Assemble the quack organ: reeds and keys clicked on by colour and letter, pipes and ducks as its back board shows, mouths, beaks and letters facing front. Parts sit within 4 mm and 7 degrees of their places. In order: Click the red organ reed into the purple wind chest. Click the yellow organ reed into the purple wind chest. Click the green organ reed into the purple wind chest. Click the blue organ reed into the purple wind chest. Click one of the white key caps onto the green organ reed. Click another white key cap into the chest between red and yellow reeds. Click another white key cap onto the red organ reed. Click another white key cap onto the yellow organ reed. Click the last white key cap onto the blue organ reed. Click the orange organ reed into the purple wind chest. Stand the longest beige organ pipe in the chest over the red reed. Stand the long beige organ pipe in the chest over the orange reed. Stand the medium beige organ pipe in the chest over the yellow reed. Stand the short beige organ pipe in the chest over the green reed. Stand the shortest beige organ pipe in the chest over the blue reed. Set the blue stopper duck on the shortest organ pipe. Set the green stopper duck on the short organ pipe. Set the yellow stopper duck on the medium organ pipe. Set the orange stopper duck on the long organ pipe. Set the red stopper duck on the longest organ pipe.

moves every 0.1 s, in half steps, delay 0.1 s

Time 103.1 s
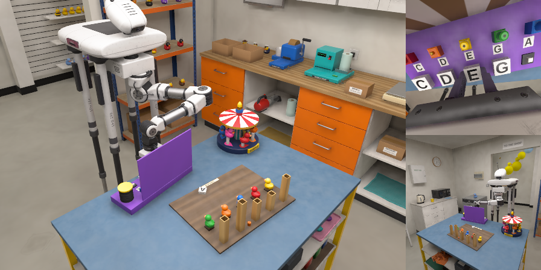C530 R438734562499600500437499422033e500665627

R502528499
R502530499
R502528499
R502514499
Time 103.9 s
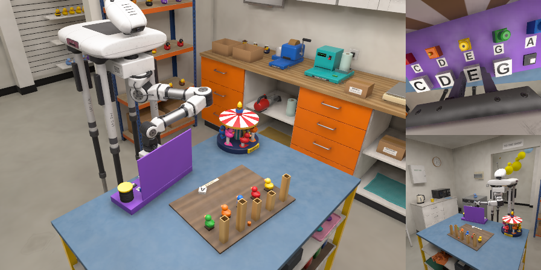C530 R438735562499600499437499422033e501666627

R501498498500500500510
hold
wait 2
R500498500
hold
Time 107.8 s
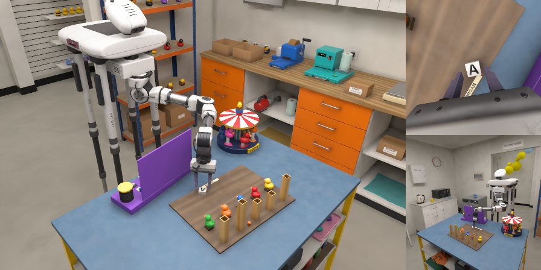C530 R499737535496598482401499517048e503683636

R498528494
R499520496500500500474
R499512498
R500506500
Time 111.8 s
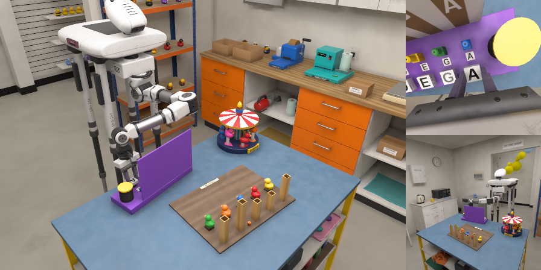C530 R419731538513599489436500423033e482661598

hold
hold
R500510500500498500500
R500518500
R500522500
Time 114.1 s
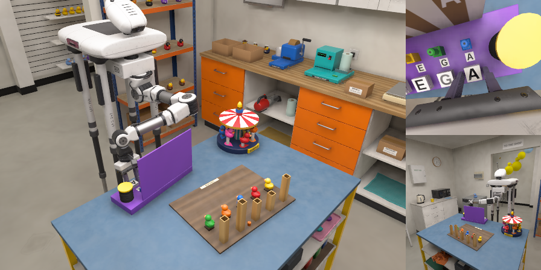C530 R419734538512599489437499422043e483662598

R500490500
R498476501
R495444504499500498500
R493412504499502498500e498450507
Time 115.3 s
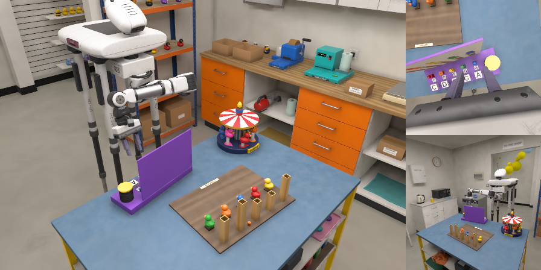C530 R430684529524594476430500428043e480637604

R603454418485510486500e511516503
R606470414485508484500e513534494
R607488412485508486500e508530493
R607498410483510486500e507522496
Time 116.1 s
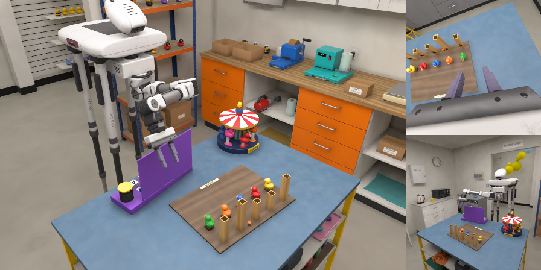C530 R473677493536581455422500438043e482643603

R587558420492504494500e485548465
R573566430e479548463
R546554451
R521534473
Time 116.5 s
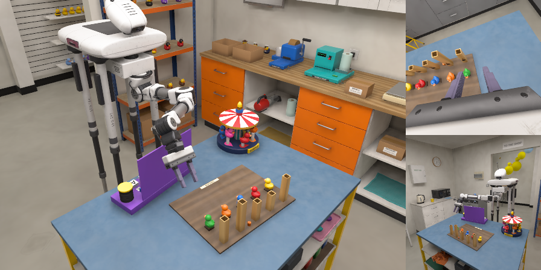C530 R489689478537579451421500439043e479652596

R505516490
hold
R500502500
hold
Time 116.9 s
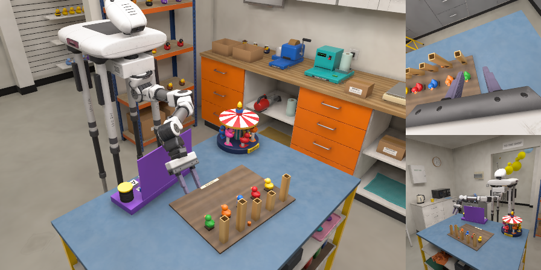C530 R491691476538578450421500439043e477655594

hold
B503504500
B508510500
B514518500
B519525500
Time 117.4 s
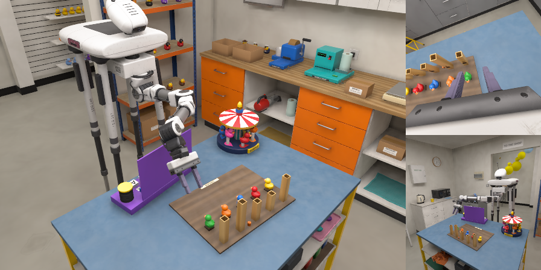C530 R494691476538578450421500439043e480655594

B523532500
B527536500
B529540500
B531541500
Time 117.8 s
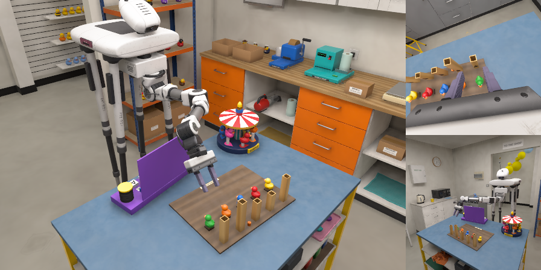C530 R511691478538578450421500439043e495655596

B531542500
B530540500
B528538500
B525534500
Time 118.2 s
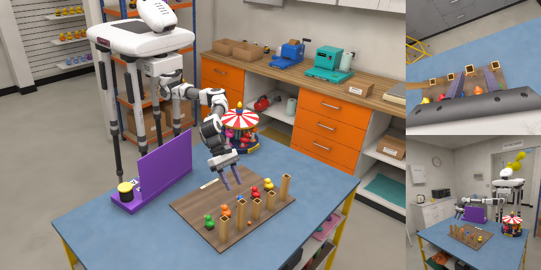C530 R532692481538578450421500439043e516655599

B521528500
B517522500
B512515500
B506508500
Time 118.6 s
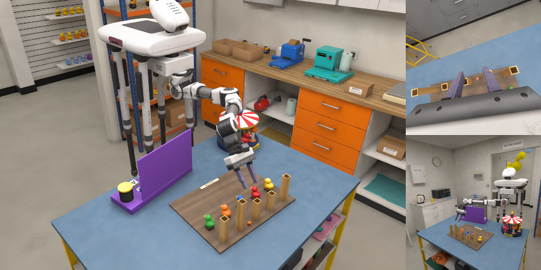C530 R546692483538578450421500439043e531655601

hold
hold
hold
hold
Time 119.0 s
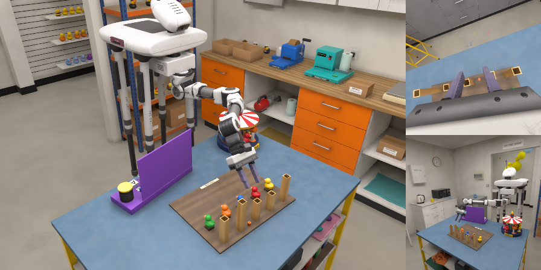C530 R547691483538578450421500439043e534655601

hold
hold
hold
R496508507
R491520519
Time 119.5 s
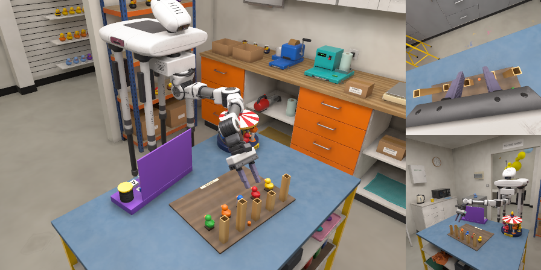C530 R547692483538578450421500439043e533655601

R476552540
R465582556500500500478
R461612553e539538539
R468624534e523550522
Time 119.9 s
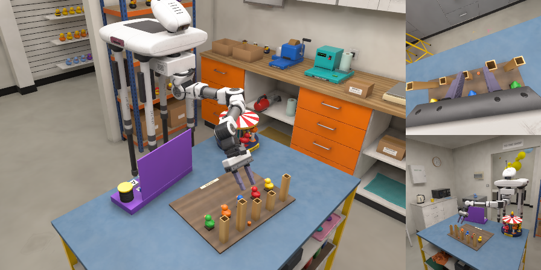C530 R543701491538578450421500439043e540659608

R488626501e500556494
R510616472e484560475
R527594459e474556470
R529568462e475544472
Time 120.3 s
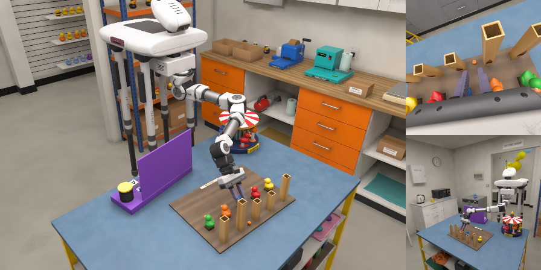C530 R540726492538578450421500439021e541670608

R522540475e482524480
R511518486
hold
R499500498
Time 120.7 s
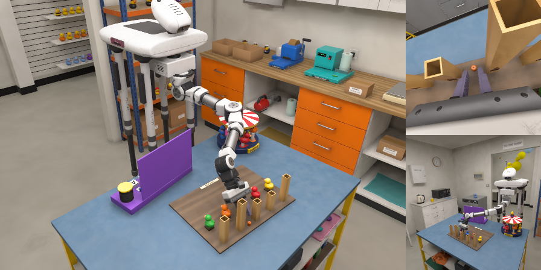C530 R544736487538578451421500439021e537676603

hold
hold
R506512492
R513524486
R512526484
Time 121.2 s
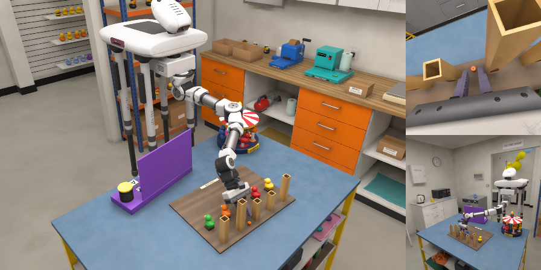C530 R544737486538578450421500439021e537677603

R509518489500500500479
R504510493
R503506497
hold
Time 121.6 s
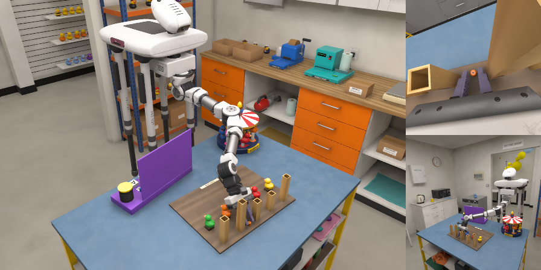C530 R546741484538578451421500439021e534680601

hold
hold
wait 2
R495494506
R488482516
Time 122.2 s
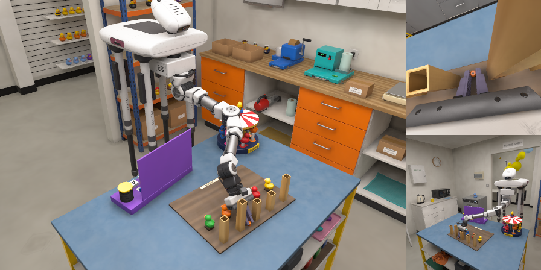C530 R546742483538578451421500439012e534680601

R470458534
R455436551e538452537
R439420562e538444543
R428412567e530440539
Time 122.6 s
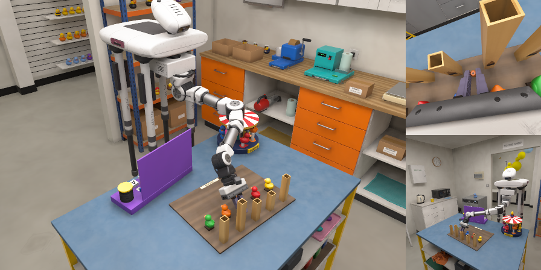C530 R540732491538578450421499439012e539675606

R419406564e519438530
R414410563e511442522
R411410558e501444512
R407410552500502500500e492444502
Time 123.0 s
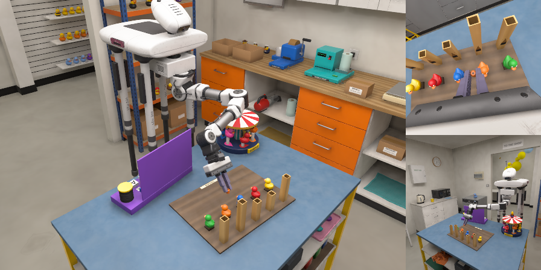C530 R523713505538578450421499439012e544663612

R400414548e484446494
R395416548e478448488
R392418544e469448480
R392420542e461448474
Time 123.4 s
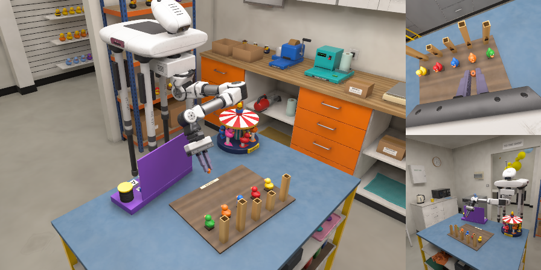C530 R503695515537578449420499440012e542652612

R387424542e453452468
R385428542e448454465
R384434547e444454466
R385444555501502502500e443458469
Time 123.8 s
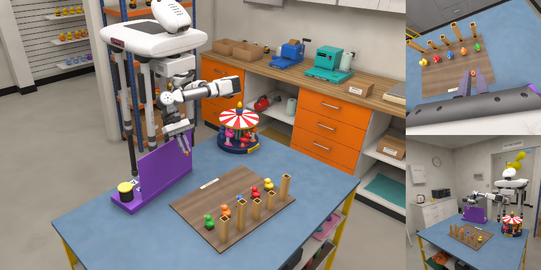C530 R480679524537578450420500440012e533642606

R391460568e448464474
R403482583e454472478
R431516598e478488488
R462552603e499506496
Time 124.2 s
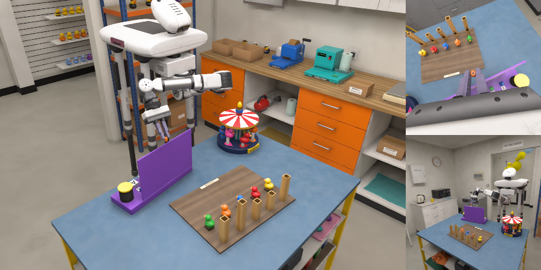C530 R459673539537578449419499441012e522634601

R493584598e520522503
R513604586502500499500e528536504
R520620567e527546498
R519628551e521552492
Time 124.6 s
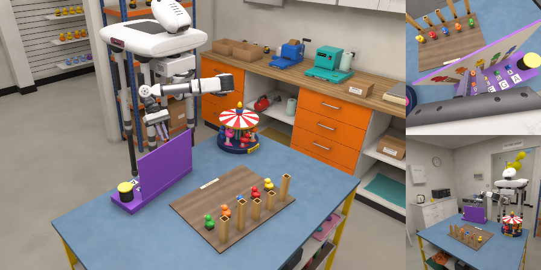C530 R458690559537578449419500441012e524637601

R515634531e509556483
R509632516e501560477
R504612505e495554476
R501586502e494546481
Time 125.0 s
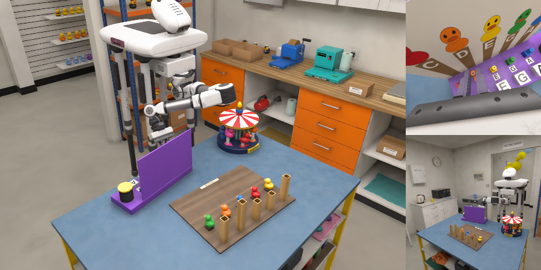C530 R460717564537578450419500441012e526648598

R501550502500502500500e497526490
R500524500
hold
R500502500
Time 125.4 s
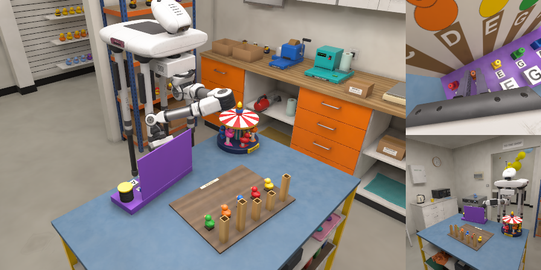C530 R460726564536578449419500442012e525655595

hold
hold
R500508500e501498496
R500516500e496502493
R500520500
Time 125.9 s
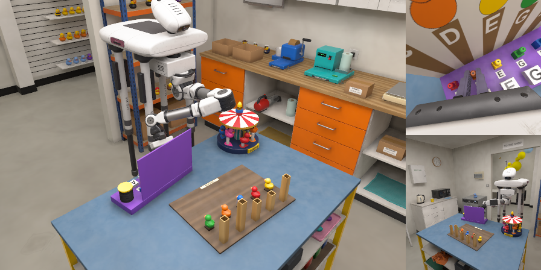C530 R460727564536578449419500442012e525655595

R500520500
R500522500
R500534500502500501500
R502534499
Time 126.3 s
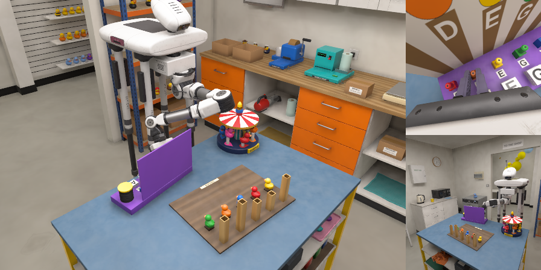C530 R460730564537577448419499441013e524656593

R502530499
R502518499
R502506499
R502502499
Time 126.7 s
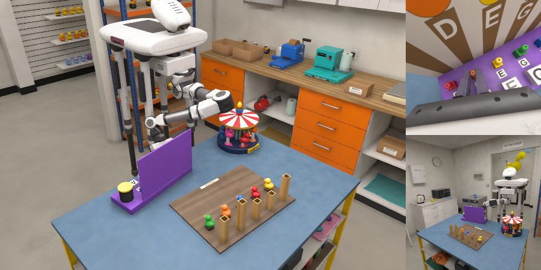C530 R460730565537577448419500441013e524657593

Re501494504
hold
hold
R500502500502500499511
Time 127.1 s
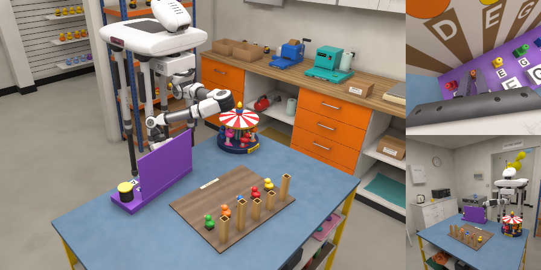C530 R460730565537578449419500441013e525656594

hold
hold
R502502499501500502500
R502502499
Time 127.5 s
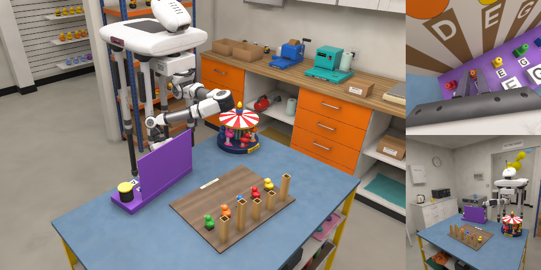C530 R460730565537578450419500441023e524656593

hold
hold
R499492502
R495478506
R490444515e489452505
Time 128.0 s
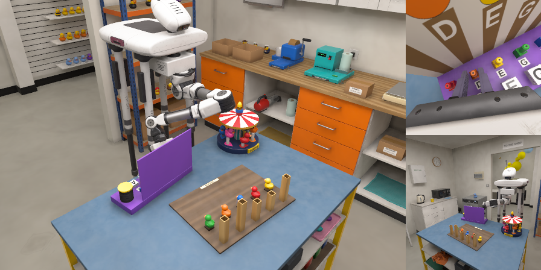C530 R460730565536579450419500441024e525656594

R483414522e485414513
R478388519e485410519
R477376507502498501500e494430523
R483374484503498503500e499446525
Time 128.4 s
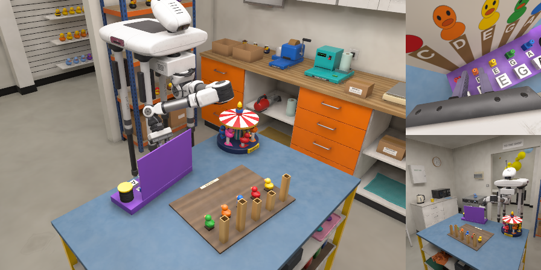C530 R457714568536578449419500442024e523643596

R488378460503498503500e500456523
R497388434505498503500e504480513
R510402414505498503518e504496505
R529422400505498503500e508502506
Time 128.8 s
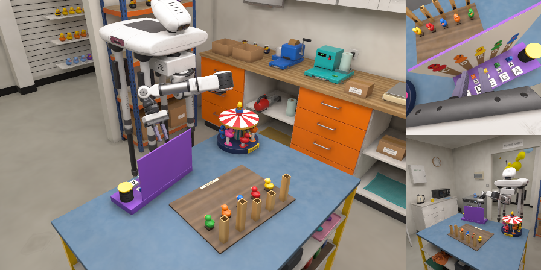C530 R455688561535580452419500441024e523634601

R543438391503498503500e508500506
R557454389503498503500e511504507
R570468390503498503500e512510505
R583484394503498503500e514516504
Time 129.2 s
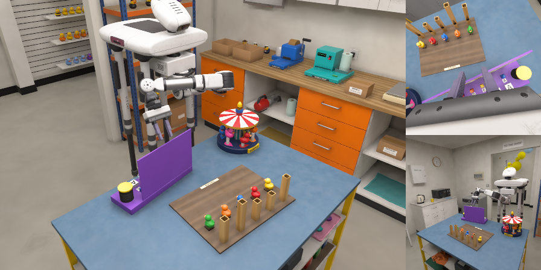C530 R462675540534583456420500440042e524634602

R591496400503498503500e515520502
R599508406503498503500e517524501
R603518411503498503500e514528498
R607526418505498503500e514530498
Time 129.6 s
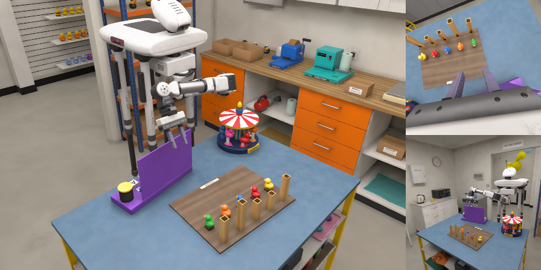C530 R480673519532585459421500439042e527638602

R609534424e511534495
R611542430502498501500e511536495
R612552434503498503500e508540491
R610558436e505542488
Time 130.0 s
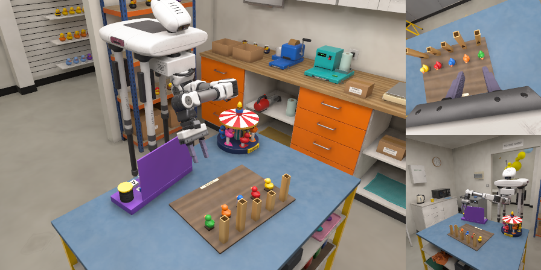C530 R501679503530587462422500438042e529644601

R605566440502500501500e497544484
R599574441e489544476
R590580444
R569574452
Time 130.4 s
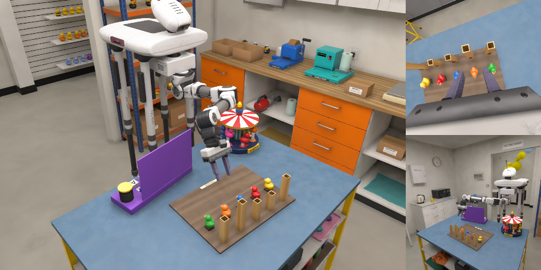C530 R523691491528589464422500437042e528653597

R546562464
R525538478
R511520488
R505508496
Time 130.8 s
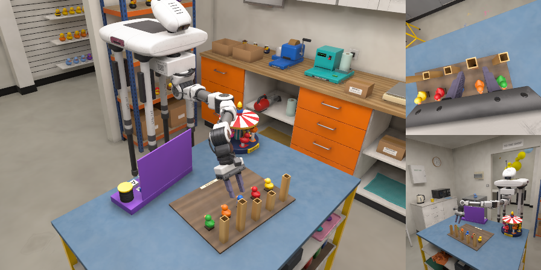C530 R533704483528589464422500437042e525660593

hold
hold
hold
R505522490
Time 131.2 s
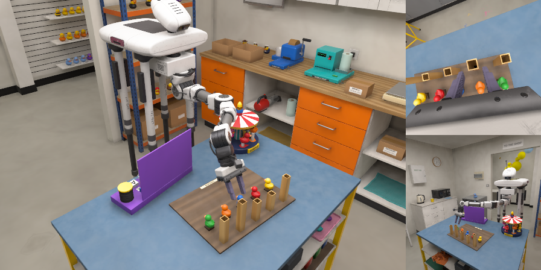C530 R534705482529589464422500437042e524661593

R513542481
R515548481
R513536486500500500477
R506520492
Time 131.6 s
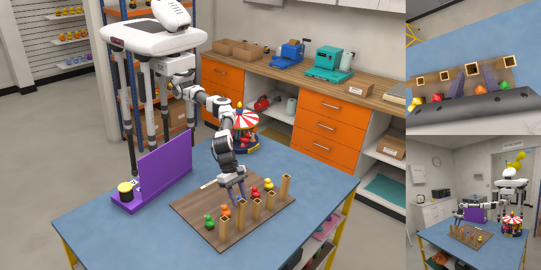C530 R536711479529589464422500437042e522665591

hold
R502502499
hold
hold
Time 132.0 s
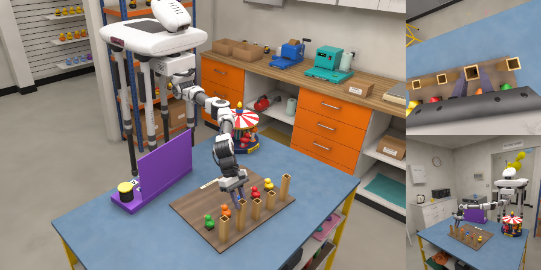C530 R537714479529589464422500437026e521666590

R500500500500500500493
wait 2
R500490500
R500474500
R496440501e493462498
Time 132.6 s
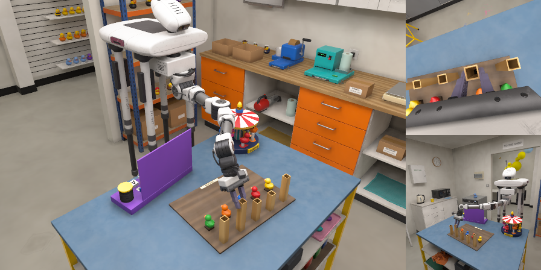C530 R537713479529589464422500437026e521666590

R491408505
R483382511500498500500
R472374519
R458374529500498500500e498432513
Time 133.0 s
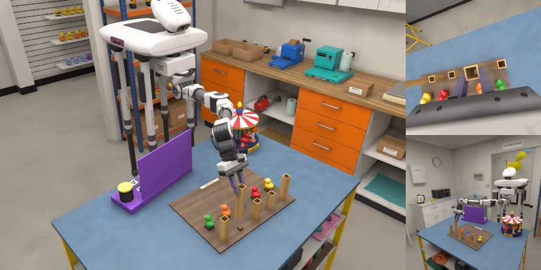C530 R534693480529589464423500437026e519657590

R449380538500496500500e501434518
R439388547500496500500e504438522
R432398553501494502500e503442524
R427408563501494502500e506444527
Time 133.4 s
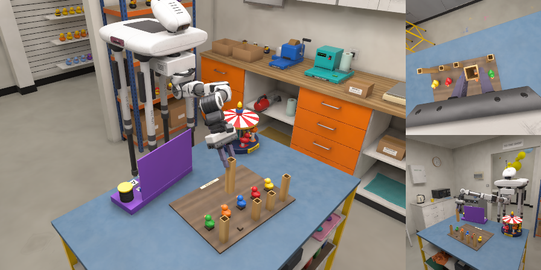C530 R523668488530589464424500435026e519644594

R420418569502494499500e505448530
R417428579502494499500e507452531
R412438584501494502500e509458531
R414450590501494502500e509462531
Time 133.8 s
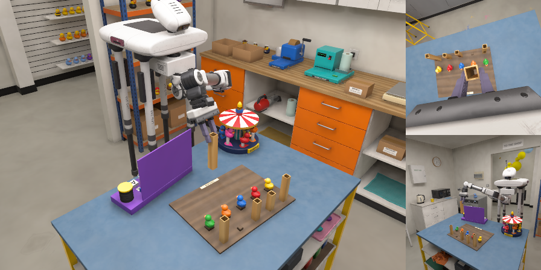C530 R507652503532588466427500432026e521632600

R413458594502494501500e507466531
R413468601502494501500e506468527
R414478605502494501500e506472527
R417490608501494502500e507478525
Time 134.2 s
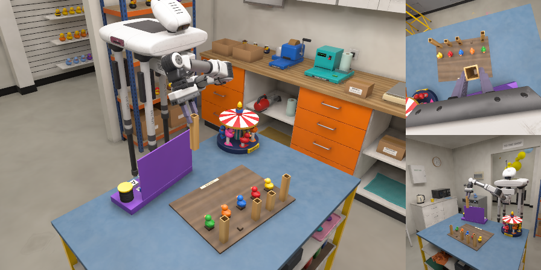C530 R489643523533589467430500429026e523625606

R422498611501494502500e507482523
R427510613502494499500e508486519
R432524616502494501500e507488517
R438540616502494501500e508494514
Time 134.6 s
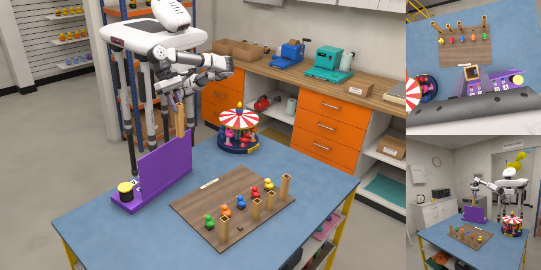C530 R474643547534588468432500426026e524621611

R446554614502494501500e510500512
R460572606501494502500e515508508
R471590594e518514505
R489610574502496501500
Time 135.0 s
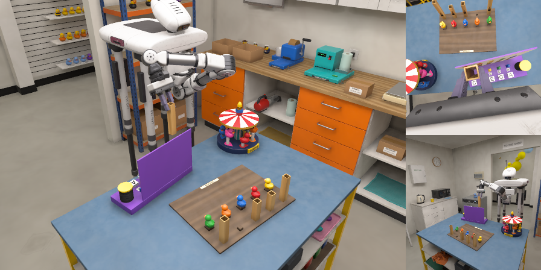C530 R464655569536588469435500424026e526620614

R505624553
R520630525502498501500
R528626504
R527606494
